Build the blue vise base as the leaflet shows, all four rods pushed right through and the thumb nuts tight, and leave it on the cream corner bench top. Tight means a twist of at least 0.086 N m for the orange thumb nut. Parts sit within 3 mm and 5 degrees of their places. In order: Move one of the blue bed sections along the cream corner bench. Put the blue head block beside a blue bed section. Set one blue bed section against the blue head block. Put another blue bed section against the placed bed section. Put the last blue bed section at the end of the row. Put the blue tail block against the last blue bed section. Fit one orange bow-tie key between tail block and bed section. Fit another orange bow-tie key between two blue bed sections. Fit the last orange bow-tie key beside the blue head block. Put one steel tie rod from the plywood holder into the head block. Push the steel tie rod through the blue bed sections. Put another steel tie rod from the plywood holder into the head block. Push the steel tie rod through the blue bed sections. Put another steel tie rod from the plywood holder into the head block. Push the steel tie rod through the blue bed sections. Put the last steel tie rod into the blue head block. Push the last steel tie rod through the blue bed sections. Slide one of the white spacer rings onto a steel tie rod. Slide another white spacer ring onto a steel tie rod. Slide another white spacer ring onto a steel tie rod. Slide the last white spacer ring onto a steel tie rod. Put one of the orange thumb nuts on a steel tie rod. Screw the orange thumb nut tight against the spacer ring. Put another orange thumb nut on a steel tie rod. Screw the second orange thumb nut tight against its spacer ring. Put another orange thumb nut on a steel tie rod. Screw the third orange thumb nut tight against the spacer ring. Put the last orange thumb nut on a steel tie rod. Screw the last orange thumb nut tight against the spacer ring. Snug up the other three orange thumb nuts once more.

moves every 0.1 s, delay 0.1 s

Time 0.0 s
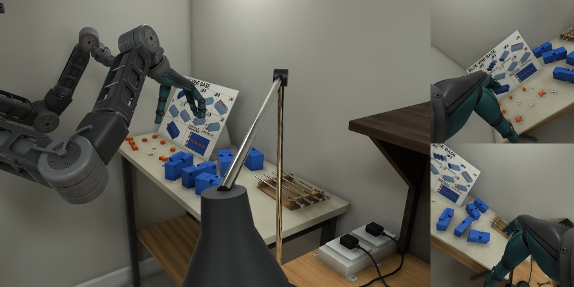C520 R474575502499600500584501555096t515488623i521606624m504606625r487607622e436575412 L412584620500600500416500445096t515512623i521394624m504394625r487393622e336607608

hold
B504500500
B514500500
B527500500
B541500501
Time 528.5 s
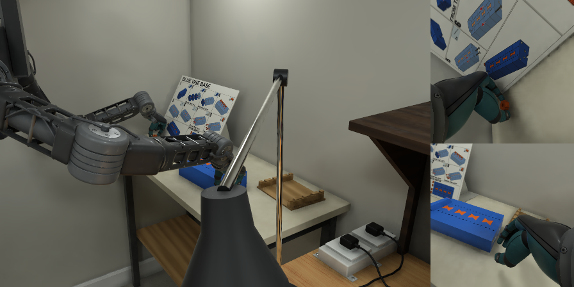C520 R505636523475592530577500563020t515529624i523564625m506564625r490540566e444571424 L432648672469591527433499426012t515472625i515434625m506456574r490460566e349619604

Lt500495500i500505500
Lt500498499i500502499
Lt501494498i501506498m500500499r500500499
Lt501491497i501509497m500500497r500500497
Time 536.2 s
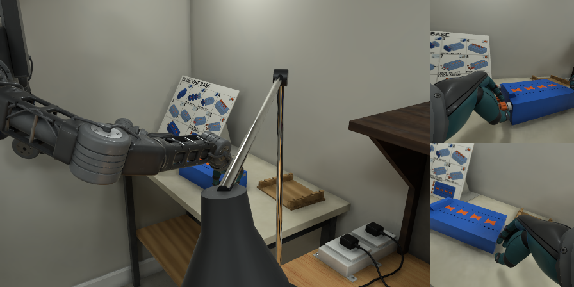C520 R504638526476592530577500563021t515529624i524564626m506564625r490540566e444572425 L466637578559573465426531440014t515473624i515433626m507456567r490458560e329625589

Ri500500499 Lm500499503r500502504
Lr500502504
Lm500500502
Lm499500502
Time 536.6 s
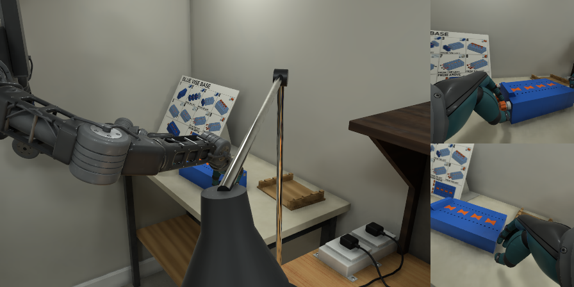C520 R504638526475592530577500563021t515529624i524564625m506564625r490540566e444572425 L465637578559573465426531441015t514474624i515433626m507456571r490460565e329625590

hold
Lm500500502
L500499501
L502495502
L503491504499501500500m500500501
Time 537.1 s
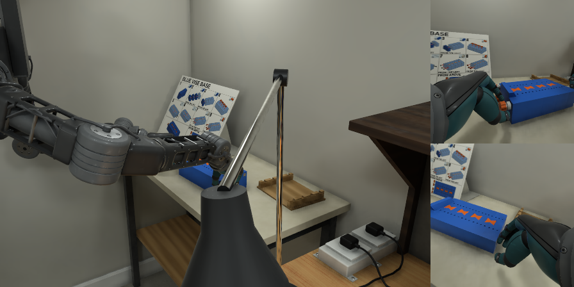C520 R504638525475592530577500563021t515529624i524564625m506564625r490540566e444572425 L465637578559573465426531441015t514474624i515433626m506456573r490460566e329625590

L505500505
L505513505
L498516498t501498500
L490510491
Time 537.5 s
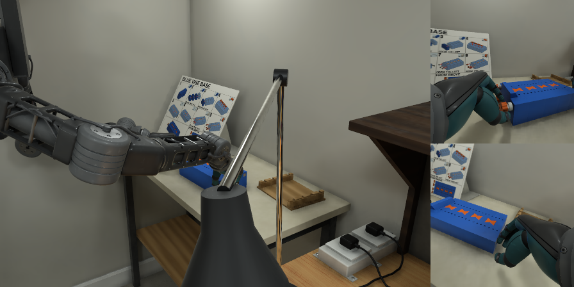C520 R504638525475592530577500563021t515529624i524564625m506564625r490540566e444572425 L467639580558573464425531441016t515475624i515433626m507456574r490460566e330625591

L488497490
L492485494
L502483502i501501499
L510490509
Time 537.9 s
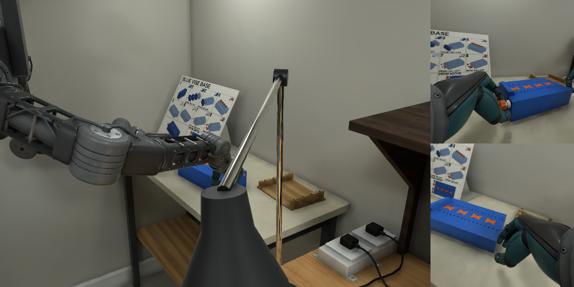C520 R504638525475592530577500563021t515529624i524564625m506564625r490540566e444572425 L463636577558573464425531441015t515474624i515432626m506456574r490460566e327625589

L512504510
L508515506
L498517498t499499500
L490510491
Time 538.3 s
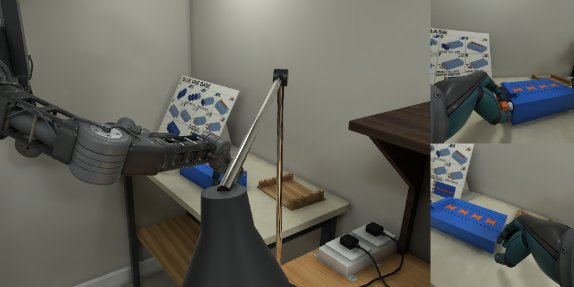C520 R504638525475592530577500563021t515529624i524564625m506564625r490540566e444572425 L467639580558573464425530441016t516475625i515432625m506456574r490460566e331625591

L488496490
L492485494
L502484502i500502500
L510490509i499503500
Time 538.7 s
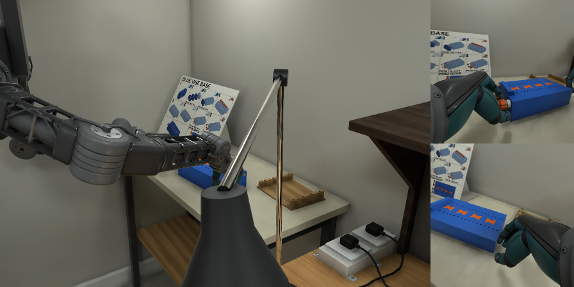C520 R504638525475592530577500563021t515529624i524564625m506564625r490540566e444572425 L464636577558573464425531441016t515474625i515431625m506456574r490460566e328625589

L512504510i499501500
L508515506
L498517498e496500498
L490509491t500498499e488501494
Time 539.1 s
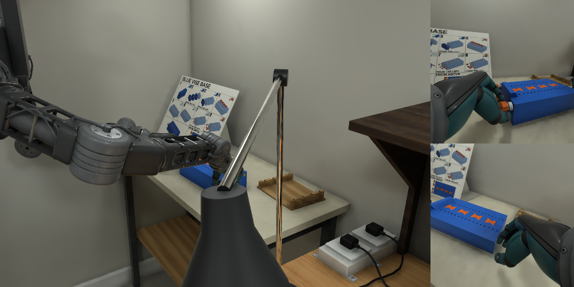C520 R504638525475592530577500563021t515529624i524564625m506564625r490540566e444572425 L467639580558573464425531441016t515475625i515432625m506456574r490460566e330625590

L488496491t500499500e489501495
L492485494e494500498
L502484502i501502500e504499504
L510490508e511499508
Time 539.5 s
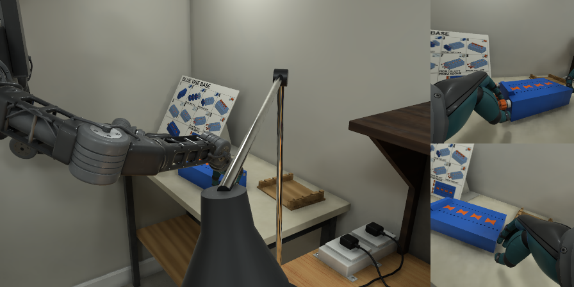C520 R504638525475592530577500563021t515529624i524564625m506564625r490540566e444572425 L464636577558573464425531441015t515474625i515432625m506456574r490460566e328625590

L512504510e510499507
L508515506e505500502
L498517498e496501496
L490509492
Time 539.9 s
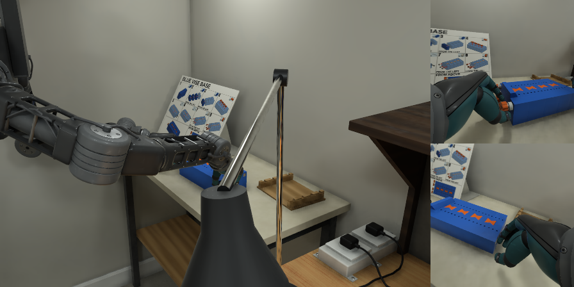C520 R504638525475592530577500563021t515529624i524564625m506564625r490540566e444572425 L467639580558573464425531441016t515475625i515432625m506456574r490460566e331625591

L488496491
L492485494
L502483501
L510490508
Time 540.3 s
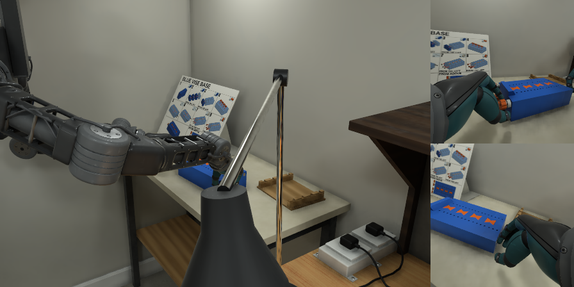C520 R504638525475592530577500563021t515529624i524564625m506564625r490540566e444572425 L463636577558573464425531441016t515474625i515431626m506456574r490460566e327625589

L512504510
L508515507
L498517498
L490510491
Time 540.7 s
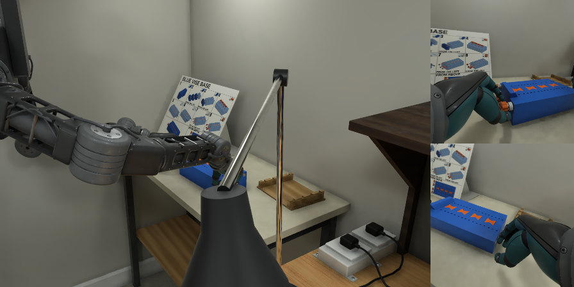C520 R504638525475592530577500563021t515529624i524564625m506564625r490540566e444572425 L467639580558573464425530441016t515475625i515432626m506456574r490460566e331625591

L488496490
L492484494
L502483502
L510491508
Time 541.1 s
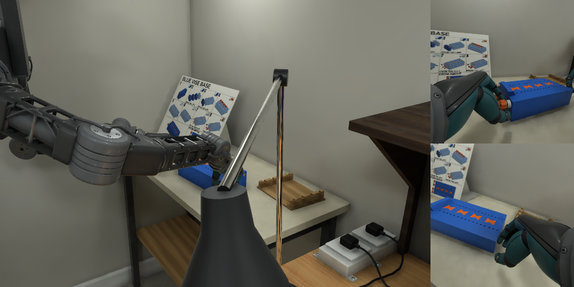C520 R504638525475592530577500563021t515529624i524564625m506564625r490540566e444572425 L463636577558573464425531441016t515474625i515432626m506456574r490460566e327625588

L512504510
L508515507
L498517499
L490510491t500498499
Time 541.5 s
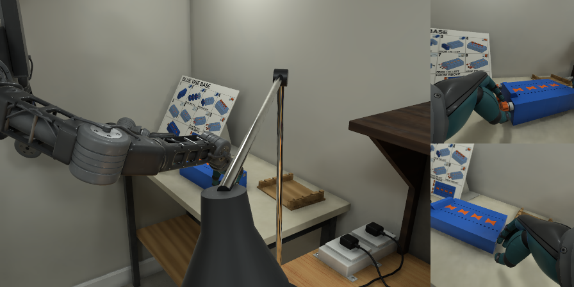C520 R504638525475592530577500563021t515529624i524564625m506564625r490540566e444572425 L467639580558573464425530441016t515475625i515432626m506456574r490460566e331625591

L488496490
L492485494e494499500
L500488500t500501500e501499505
L506498505e506499506
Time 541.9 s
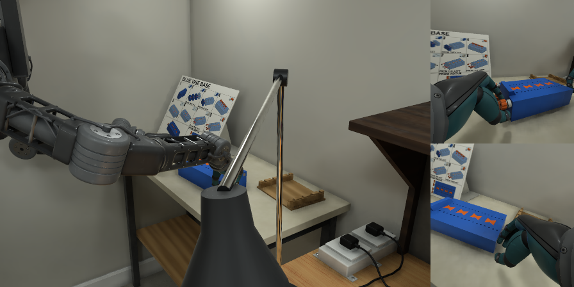C520 R504638525475592530577500563021t515529624i524564625m506564625r490540566e444572425 L463636577558573464425531441015t515474624i515431626m506456574r490460566e327625588

L506503505e505500504
Le502500501
hold
hold
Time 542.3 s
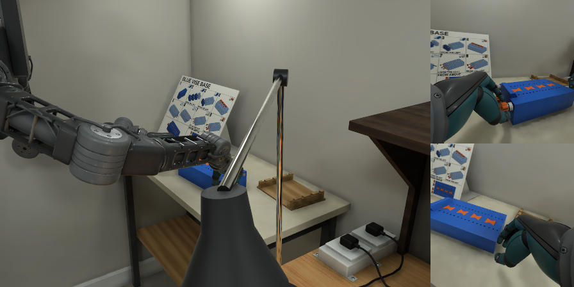C520 R504638525475592530577500563021t515529624i524564625m506564625r490540566e444572425 L465637579558573464425531441016t515474624i515432626m506456574r490460566e329625590

hold
L502495500501499500500
L503493500501498499500
L505502502
L504514503t500498500
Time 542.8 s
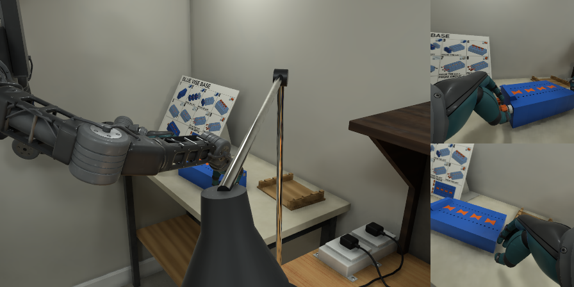C520 R504638525475592530577500563021t515529624i524564625m506564625r490540566e444572425 L466635579560573466427532440017t515476624i515432626m506456574r490460566e330625589

L498515498
L490509491t500497500
L488495489t500499500
L493485494
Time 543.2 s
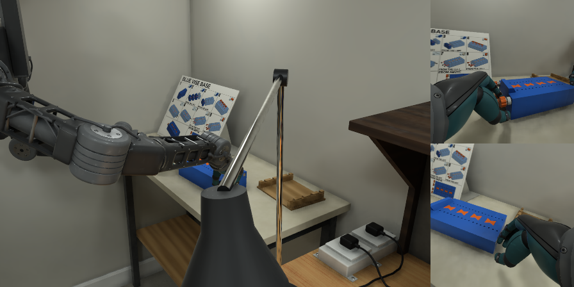C520 R504638525475592530577500563021t515529624i524564625m506564625r490540566e444572425 L463639576560573466427532440015t515474624i515431626m506456574r490460566e327626585

L503483503
L511491509
L511506510
L507516506
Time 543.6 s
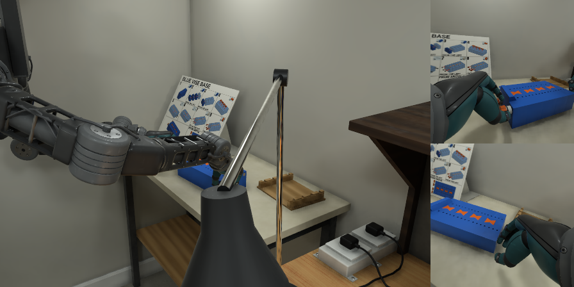C520 R504638525475592530577500563021t515529624i524564625m506564625r490540566e444572425 L466636579560573466427532440016t515475624i515432626m506456574r490460566e330626588

L497516498e496500499
L489508491
L488495490
L493485494
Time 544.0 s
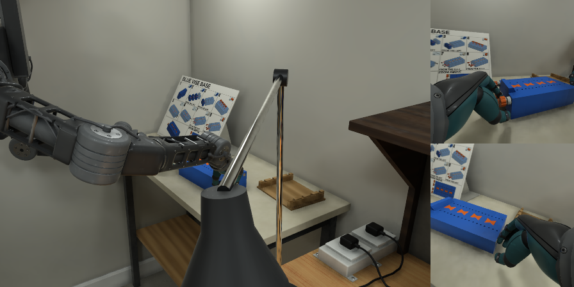C520 R504638525475592530577500563021t515529624i524564625m506564625r490540566e444572425 L464640577560573466427532440016t515474624i515431626m506456574r490460566e328626587

L503484502
L511491509
L512505510
L507516506
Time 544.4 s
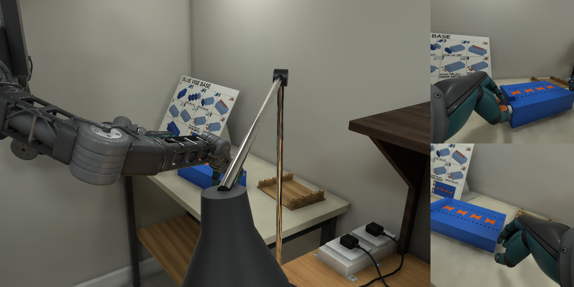C520 R504638525475592530577500563021t515529624i524564625m506564625r490540566e444572425 L466635578560573466427532440016t515475625i515432626m506456574r490460566e329626587

L497516498
L489509491
L489495490
L493485494
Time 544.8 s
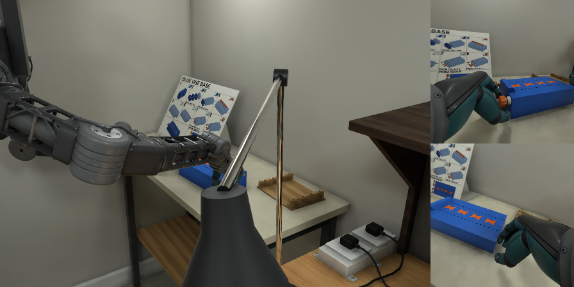C520 R504638525475592530577500563021t515529624i524564625m506564625r490540566e444572425 L464640577559573466427532440016t515474624i515431626m506456574r490460566e328626586

L503483502
L510491509
L512505510
L507516506
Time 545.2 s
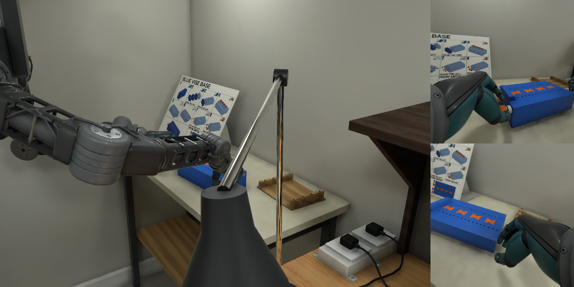C520 R504638525475592530577500563021t515529624i524564625m506564625r490540566e444572425 L465635578560573466427532440016t515475625i515432626m506456574r490460566e329626587

L497516498t500499500
L489509491
L489495490e490500496
L493484494
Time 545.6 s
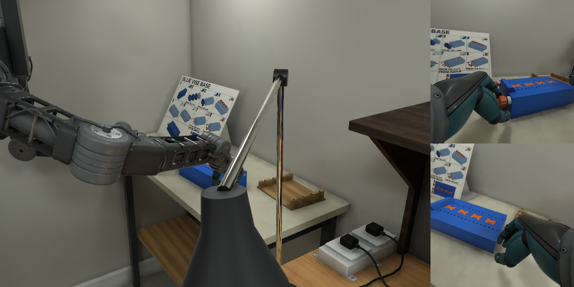C520 R504638525475592530577500563021t515529624i524564625m506564625r490540566e444572425 L464640577560573466427532440016t515474624i515431626m506456574r490460566e328626586

L503483503
L511492509
Ri500500501 L512506510
L507516506
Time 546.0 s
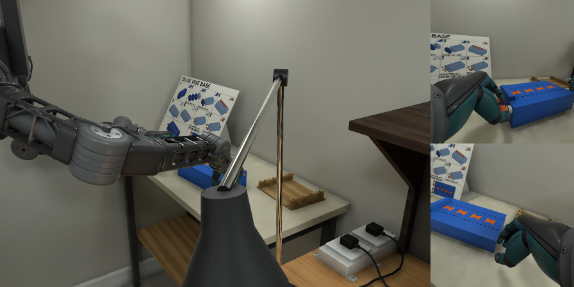C520 R504638525475592530577500563021t515529624i524564625m506564625r490540566e444572425 L466635578560573466427532440016t515475625i515432626m506456574r490460566e329626587

L497516498
L489508491
L488494490
L493485494
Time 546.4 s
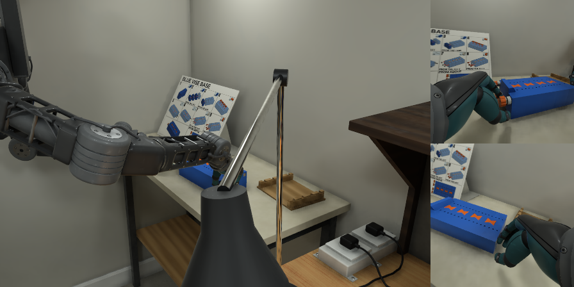C520 R504638525475592530577500563021t515529624i524564626m506564625r490540566e444572425 L464640577560573466427532440016t515474625i515431626m506456574r490460566e328626586

Ri500500499 L503484502
L511491509
L512505510
L507516506
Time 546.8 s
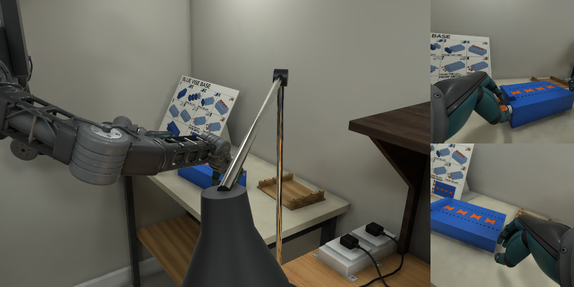C520 R504638525475592530577500563020t515529624i524564625m506564625r490540566e444572425 L466635578560573466427532440016t515475625i515432626m506456574r490460566e329626587

L497517498
L489509491
L488494490
L493484494
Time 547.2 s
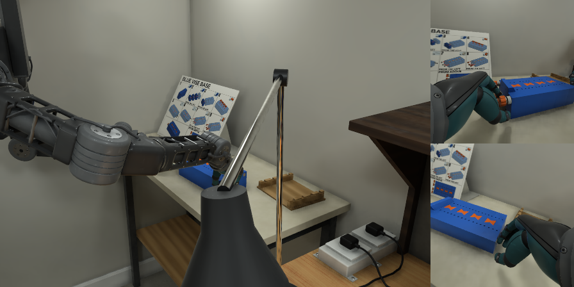C520 R504638525475592530577500563021t515529624i524564625m506564625r490540566e444572425 L464640577560573466427532440016t515474625i515431626m506456574r490460566e328626586

L503483502e506499508
L511491509
L512505510
L507516506
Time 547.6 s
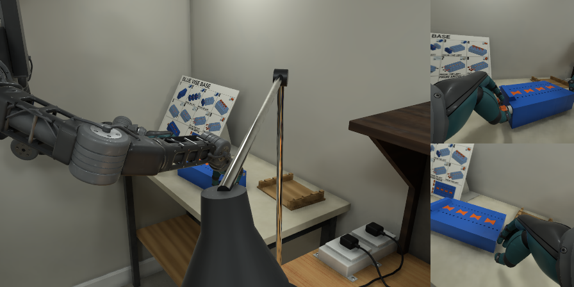C520 R504638526475592530577500563021t515529624i524564625m506564625r490540566e444572425 L466636579560573466427532440017t515476625i515432626m506456574r490460566e330626588

L497517497
L489509491
L488495490
L493484494
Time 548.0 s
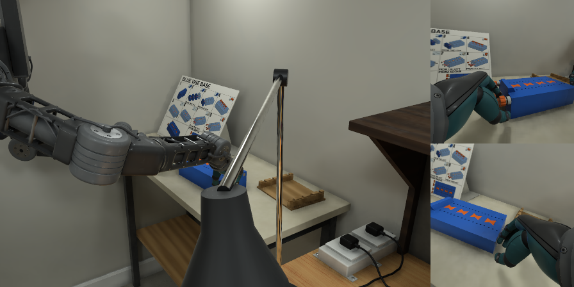C520 R504638525475592530577500563021t515529624i524564625m506564625r490540566e444572425 L463639577560573466427532440016t515474625i515431626m506456574r490460566e327626585

L503483503
L511491509
L512506510
L507516506
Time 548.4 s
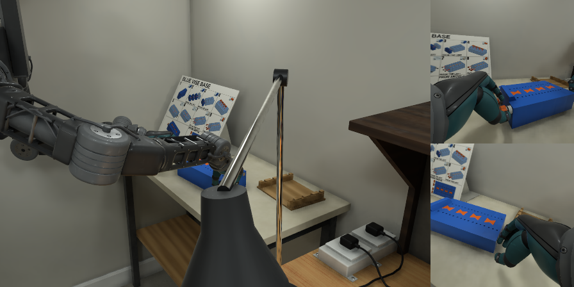C520 R504638525475592530577500563021t515529624i524564625m506564625r490540566e444572425 L466635578560573466427532440016t515475625i515432626m506456574r490460566e329626587

L497516498
L489508491
L489495490
L493485494
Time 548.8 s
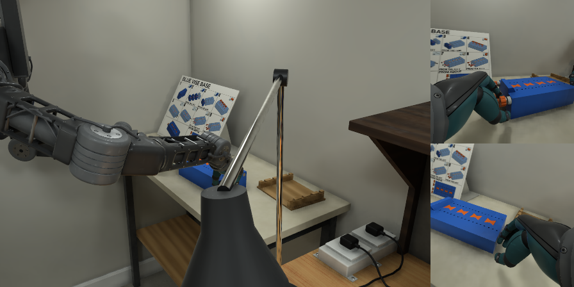C520 R504638525475592530577500563021t515529624i524564625m506564625r490540566e444572425 L464640577560573466427532440016t515474625i515431626m506456574r490460566e328626585

L501488500
L506499505
L505503505
hold
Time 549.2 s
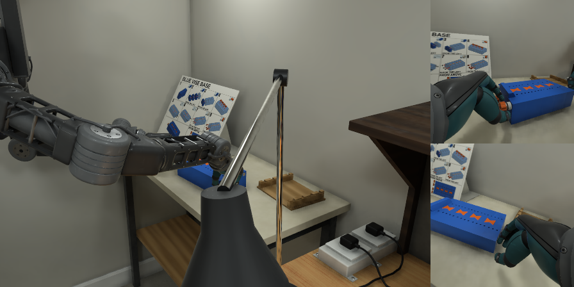C520 R504638525475592530577500563021t515529624i524564625m506564625r490540566e444572425 L464637577560573466427532440015t515474625i515432626m506456574r490460566e328626585

hold
hold
hold
L500494500501499499500
L501490501502498498500e501500498
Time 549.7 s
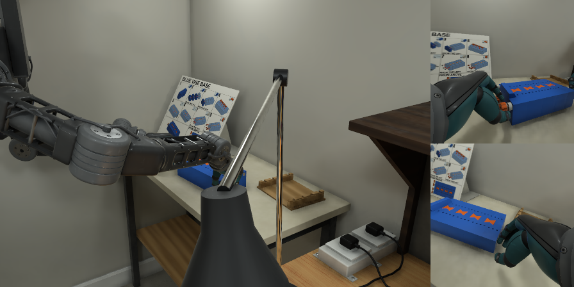C520 R504638525475592530577500563021t515529624i524564625m506564625r490540566e444572425 L464637578560573466427532440015t515474625i515432626m506456574r490460566e328626586

L505502504
L507517506
L499520500
L490512491e488500495
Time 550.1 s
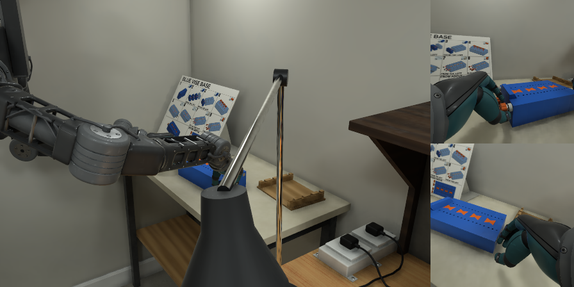C520 R504638525475592530577500563021t515529624i524564625m506564625r490540566e444572425 L466638579561572468428534439016t515475625i515432626m506456574r490460566e329626585

L486496488e487499498
L489481491
L500479500
L511488509
